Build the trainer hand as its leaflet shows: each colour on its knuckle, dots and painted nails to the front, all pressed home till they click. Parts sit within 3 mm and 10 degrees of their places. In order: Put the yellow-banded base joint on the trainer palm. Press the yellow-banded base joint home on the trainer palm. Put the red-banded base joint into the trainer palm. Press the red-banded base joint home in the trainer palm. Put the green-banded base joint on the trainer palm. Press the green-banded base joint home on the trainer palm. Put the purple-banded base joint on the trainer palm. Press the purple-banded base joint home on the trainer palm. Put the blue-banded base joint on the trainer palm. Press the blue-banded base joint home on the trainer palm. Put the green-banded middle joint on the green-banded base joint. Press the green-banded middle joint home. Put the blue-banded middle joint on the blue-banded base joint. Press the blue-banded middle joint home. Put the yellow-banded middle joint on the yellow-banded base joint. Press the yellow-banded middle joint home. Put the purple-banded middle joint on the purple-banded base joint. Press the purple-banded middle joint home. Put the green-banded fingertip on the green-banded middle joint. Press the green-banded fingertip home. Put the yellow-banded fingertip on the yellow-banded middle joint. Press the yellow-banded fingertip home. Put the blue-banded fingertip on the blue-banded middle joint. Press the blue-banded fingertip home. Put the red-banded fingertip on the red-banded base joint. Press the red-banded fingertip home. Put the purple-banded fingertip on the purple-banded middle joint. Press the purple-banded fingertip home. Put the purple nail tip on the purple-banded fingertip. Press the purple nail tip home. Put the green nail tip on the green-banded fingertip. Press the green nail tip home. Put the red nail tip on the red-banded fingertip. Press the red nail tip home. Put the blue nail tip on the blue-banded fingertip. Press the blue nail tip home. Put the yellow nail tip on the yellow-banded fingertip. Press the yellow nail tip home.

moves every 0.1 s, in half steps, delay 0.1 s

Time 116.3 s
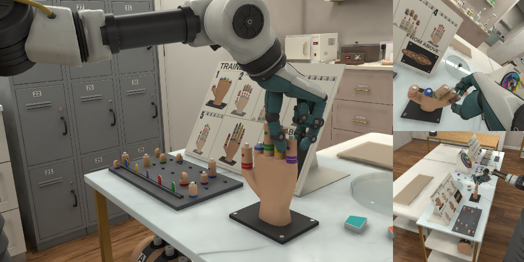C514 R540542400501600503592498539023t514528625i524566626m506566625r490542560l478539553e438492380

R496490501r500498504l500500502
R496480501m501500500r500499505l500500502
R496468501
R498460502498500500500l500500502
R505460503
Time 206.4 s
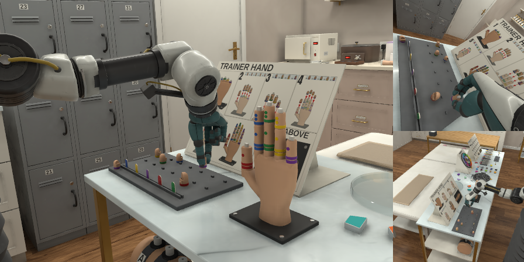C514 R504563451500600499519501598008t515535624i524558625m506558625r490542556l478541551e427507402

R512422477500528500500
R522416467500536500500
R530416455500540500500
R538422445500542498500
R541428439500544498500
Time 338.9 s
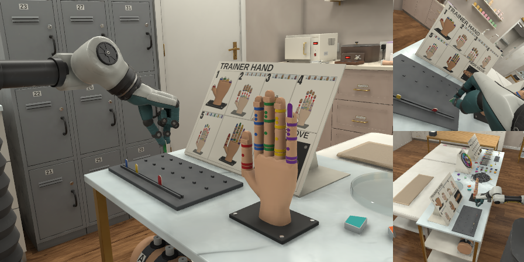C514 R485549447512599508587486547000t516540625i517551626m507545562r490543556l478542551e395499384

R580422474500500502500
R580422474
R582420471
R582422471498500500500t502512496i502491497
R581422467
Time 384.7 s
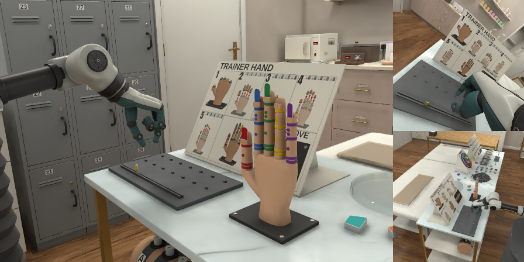C514 R471556465509599506586489550008t515530625i515563626m507543574r490540566l478539560e380517405

R462538532
R477528519
R488516511
R495508505
hold
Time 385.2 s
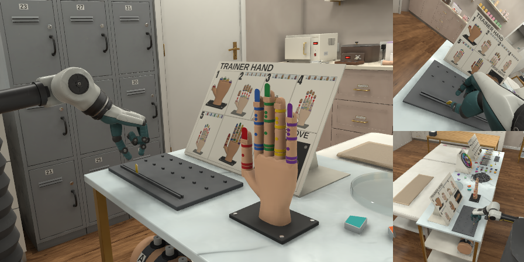C514 R462565472511599507587487548008t515530625i515563626m507543574r490540566l478539560e367521416

R498498502500502500500
hold
hold
R500498502
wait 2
R504500501
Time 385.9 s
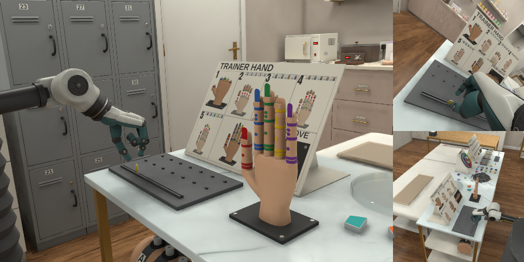C514 R462565472511599507587487548008t515530625i515563626m507543574r490540566l478539560e367521417

hold
hold
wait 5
R500508502498498502500
R500518502496498503500
R502524502496498503500
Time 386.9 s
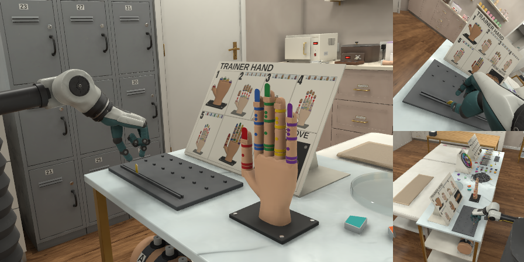C514 R462566472510599507587487548008t515530625i515563626m507543574r490540566l478539560e367521417

R500524502
R500518502
R498512502
hold
hold
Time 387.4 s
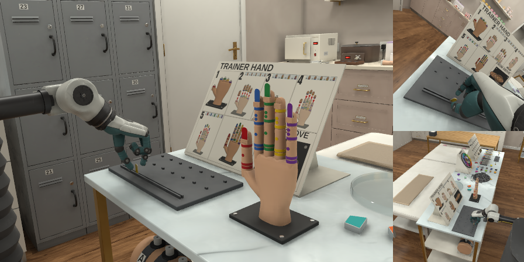C514 R463571472509599506587489549008t515530625i515563626m507543574r490540566l478539560e368522418

hold
hold
hold
R498498500
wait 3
Rt500506500i501495500
hold
Rt499506500i500494500
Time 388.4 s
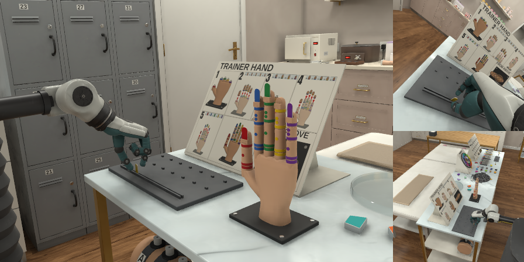C514 R463572472509599506587489549006t515531625i516562626m507543574r490540566l478539560e368522418

Rt500506500i500494500
Rt500506500i500494500
Rt500506500i501494500
Rt500505498i501495498
Rt501508497i502491497m500501498r500500498l501500498
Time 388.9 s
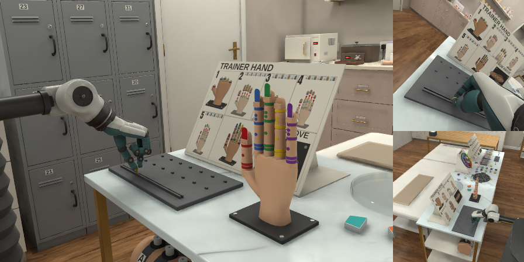C514 R463572472509599506587489549000t515540625i516554626m507543574r490540566l478539560e368522418

Rt502512495i502490496m500500497r500500497
Ri501493497m500500497l501501497
Rt501512496m500500497r500500497
Rm500500497r500500497l501500497
Rm500500497l500500498
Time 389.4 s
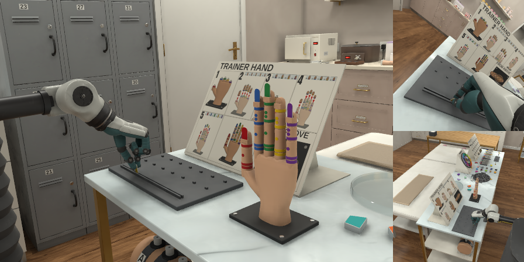C514 R463572472509599506587489549000t515539625i517550625m507543570r490540563l479540557e368522418

Rm500500497r500500497l500500498
R498490502m500500497l500500498
R498482502
R498470502t502513496m500500497r500501497l500501498
R500464502
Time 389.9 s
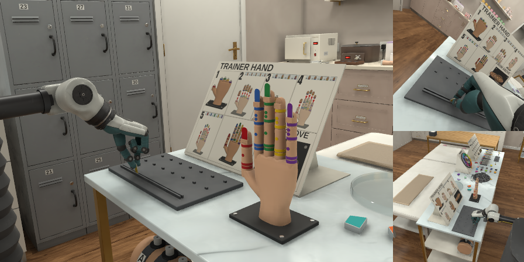C514 R462570472509599506587489549000t515539625i517550625m507543566r490540559l479540553e368522418

R500458502
R500458502m500501499r500501499l500501499
R498470502
hold
Ri501494498m500501500r500501499
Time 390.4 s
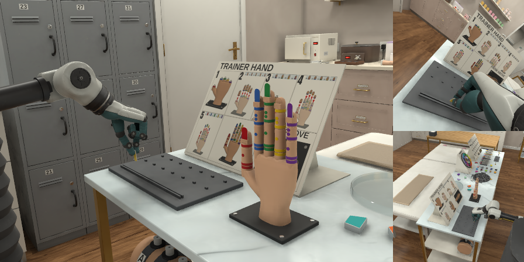C514 R463562472509599506587489549000t515539625i517550625m507544563r490541557l478541551e369521416

hold
hold
R515482495
R534466487498500502500
R558450476
R573448469
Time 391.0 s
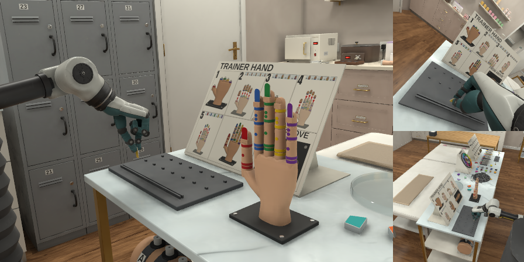C514 R465559470509599506587490549000t515539625i517551625m507545563r490542556l478542551e373521414

R588442462
R594440459
R595438456498500502500
R595436454
R592436451
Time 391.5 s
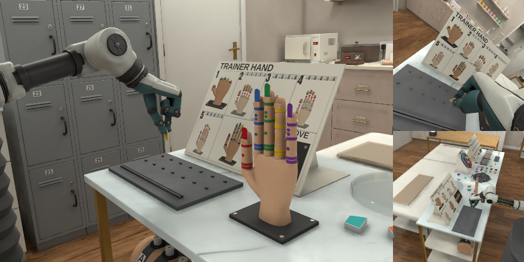C514 R486546461507600505587491549000t515539625i517551625m507545563r490542556l478542551e396511402

R589436445498502500500
R584436442
R581434437498500502500t503513495i501494497r499501500
R576432432
R571432427
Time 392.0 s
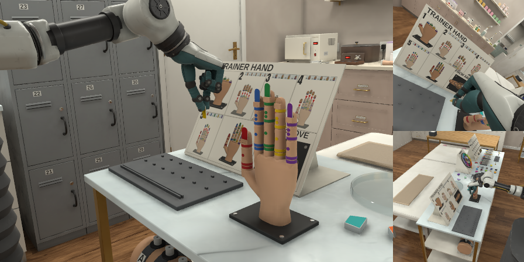C514 R508531447506600504587493549000t515539625i517551625m507545563r490542556l478542551e415495394

R564432424
R559432419498500500500
R554430412
R549432409
R550436404498502500500
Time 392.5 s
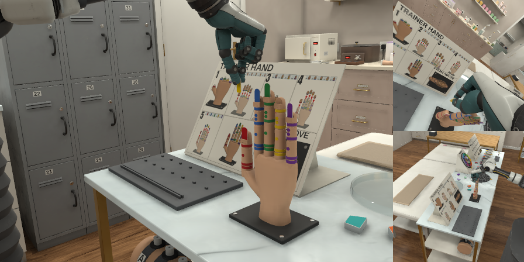C514 R524515427504600503587495549000t515539625i517551625m507545563r490543556l478542551e425480390

R546450407
R539482421498500502500
R527516442
R512536471
R504534489
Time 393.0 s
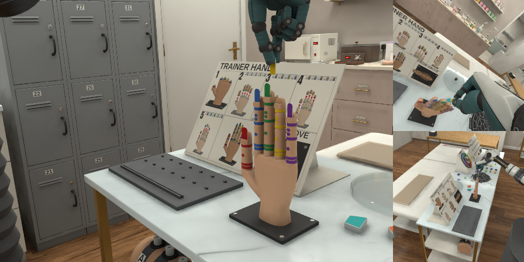C514 R535508406503600503587496549000t515539625i517551625m507545563r490543556l478542551e434471397

R498520498
R496508499
hold
R494498501
hold
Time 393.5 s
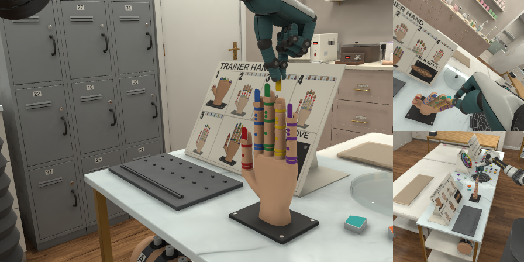C514 R536514405503600502587496549000t515539625i517551625m507545563r490543556l478542551e435472399

hold
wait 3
R492494502
hold
R492494502t503513496i501495498
hold
